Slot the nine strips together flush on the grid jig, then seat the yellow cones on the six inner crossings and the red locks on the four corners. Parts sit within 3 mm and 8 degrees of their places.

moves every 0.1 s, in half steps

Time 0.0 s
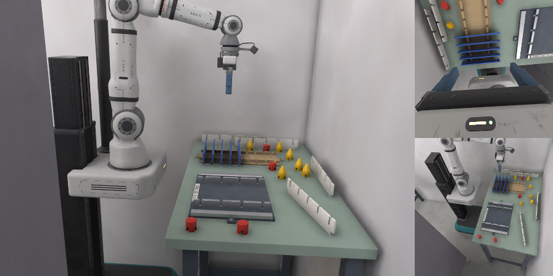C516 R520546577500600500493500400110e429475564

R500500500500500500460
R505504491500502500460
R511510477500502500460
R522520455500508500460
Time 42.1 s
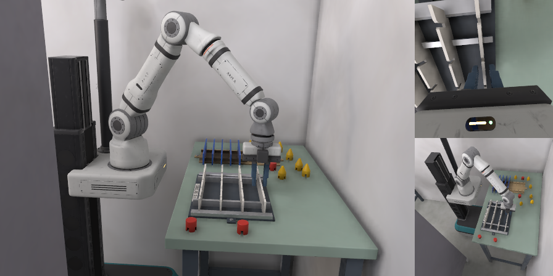C516 R542607502500600500600500494022e477492537

R496444526
R493434552
R489440586
R486454615
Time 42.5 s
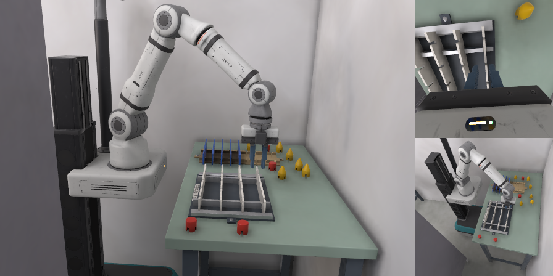C516 R540594512500600500600500494022e469486545

R484472630
R484484634
R484494634
R485498637
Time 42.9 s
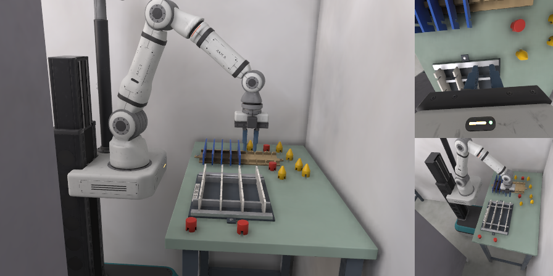C516 R537590539500600500600500494022e461481557

R485502637
R484504634502502501500
R485512621
R486520603
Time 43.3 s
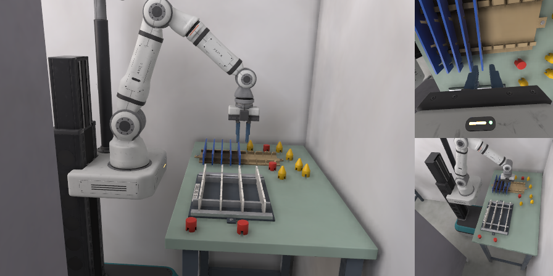C516 R533591567500600500600500493022e458479565

R492528569
R497530537
R499522513
hold
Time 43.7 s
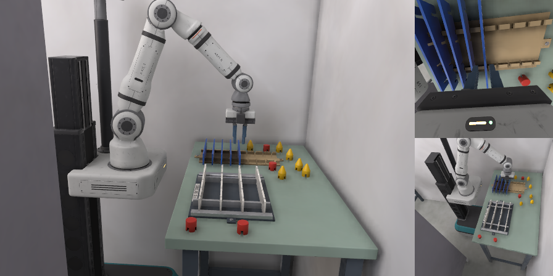C516 R532596576500600500600500493022e460480568

hold
hold
R503508511
R506518522501498498500
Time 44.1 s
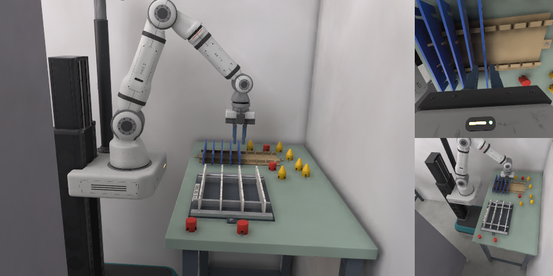C516 R532597577500600501600500493022e461480568

R506532522
R504538514
R502538508
R501530503
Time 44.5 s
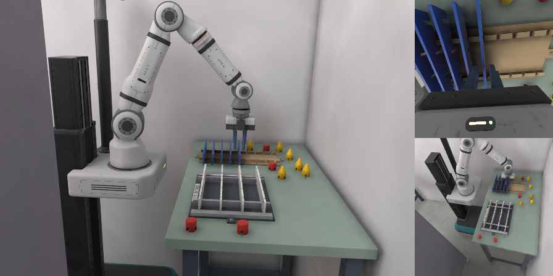C516 R533604581500600501600500494022e466482570

R500516500
R498506499
hold
hold
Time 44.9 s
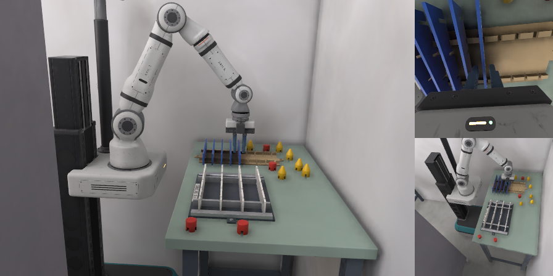C516 R533606581500600501600500494022e467483570

R500498500499500502478
hold
hold
hold
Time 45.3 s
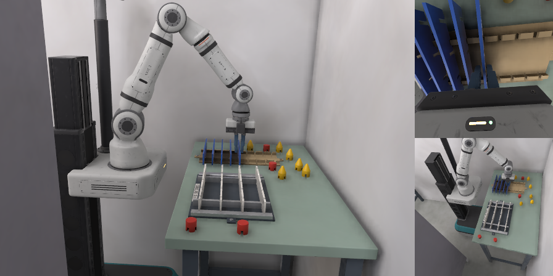C516 R533606581499600500600501494007e468483570

hold
hold
R500496500
R500484500
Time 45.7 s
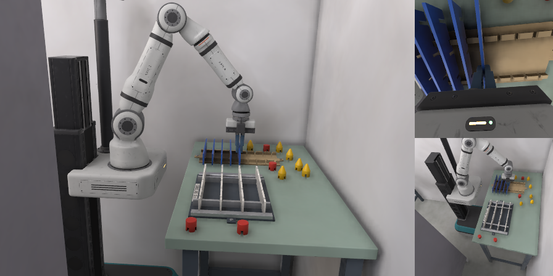C516 R533606581499600500600501494004e468483570

R499466497500502500500
R497444489501506498500
R496430475500514500500
R491432444500532500500
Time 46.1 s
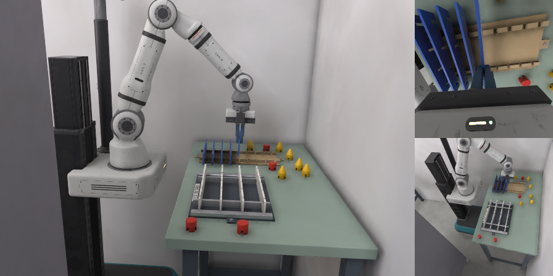C516 R532594577500600501599500487004e460480568

R488446414500548500500
R485464391500558500500
R481476382497562501500
R480488379497564501500
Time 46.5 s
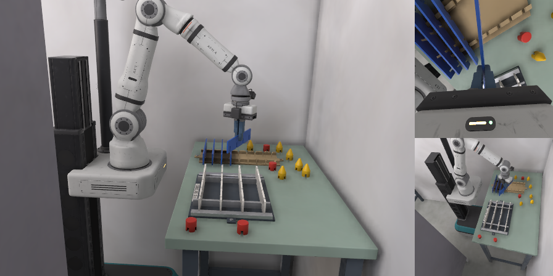C516 R530587558500600501588500452004e452478563

R481494378499564502500
R481500378500564500500
R481502378498564499500
R480500377497564501500
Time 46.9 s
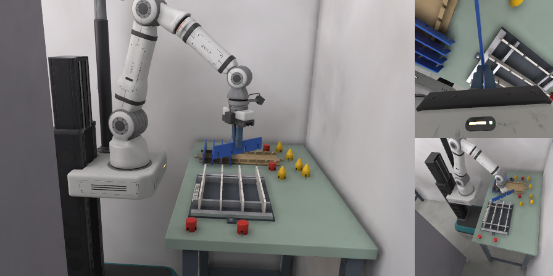C516 R525586529501600501552500415004e451478557

R480500377499564502500
R482502376499564502500
R482502376498564499500
R481502375498556499500
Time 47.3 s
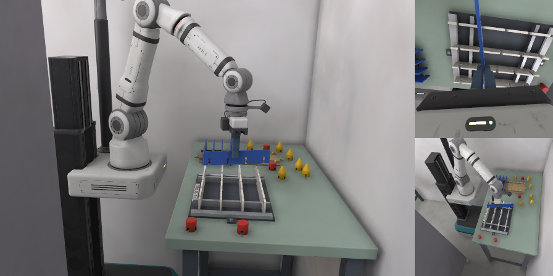C516 R521586504501600501509501400004e454480548

R479502374500542500500
R480504372499524502500
R482506373
R484514389
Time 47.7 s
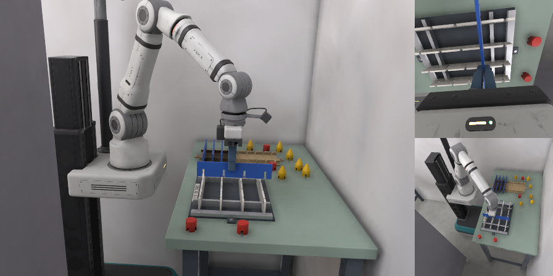C516 R517587478501600501494501400004e458484536

R486522409
R490528441
R495528469
R499518490
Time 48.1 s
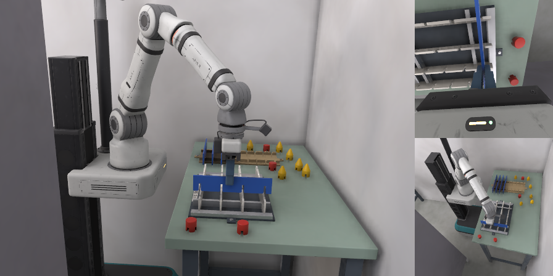C516 R516592467500600501494501400004e462488527

hold
R500502500
hold
R500504500
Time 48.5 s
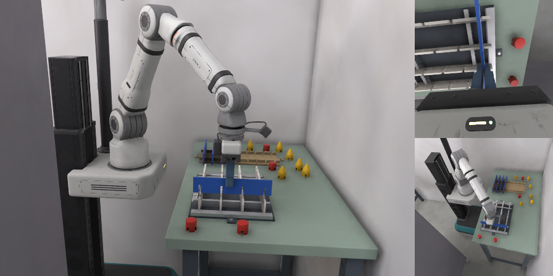C516 R516593467500600500494500400004e462488527

R500520500
R500540500
R500548500
R500546500
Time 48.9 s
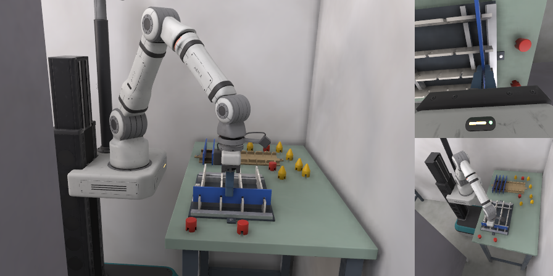C516 R516601467500600500494500400004e464490524

R500538500
R500532500
R500520500
hold
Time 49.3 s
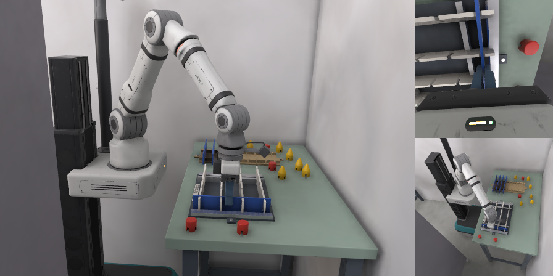C516 R516606467500600500494500400004e466492522

hold
hold
R500502500501500498518
hold
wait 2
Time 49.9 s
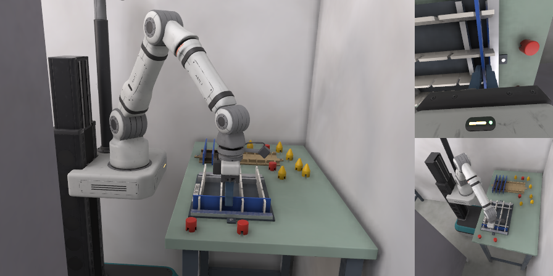C516 R516607467501600501494501400014e466493522

hold
hold
R500490500
R500474500
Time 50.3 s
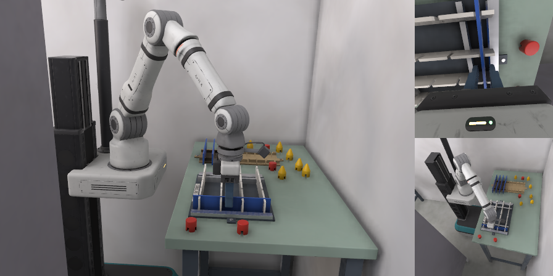C516 R516606467501600501494501400022e466492522

R501452510500494500500
R502432524500484500500
R504432553500472500500
R507448587500460500500
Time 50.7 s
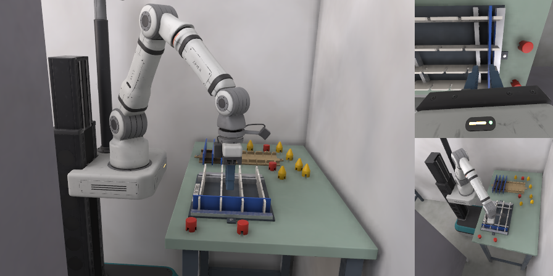C516 R516596470501600501502501400022e461487529

R510470613499450502500
R511488624499444502500
R509498631500442500500
R510500633501442498500
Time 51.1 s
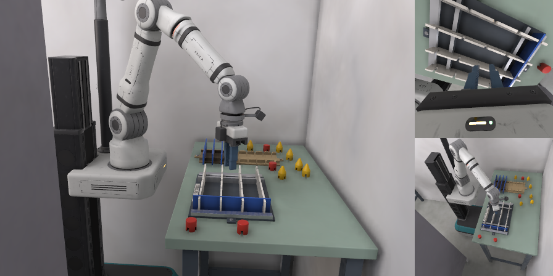C516 R518590497500600500543499409022e456481544

R510498633500442500500
R510500633502442501500
R510500633502442501500
R510500633502442501500
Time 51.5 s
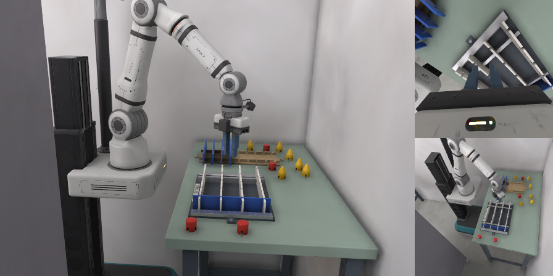C516 R520590525500600500576499435022e451478555

R510500633502442501500
R512500634503442499500
R512500634503444499500
R510500633500446500500
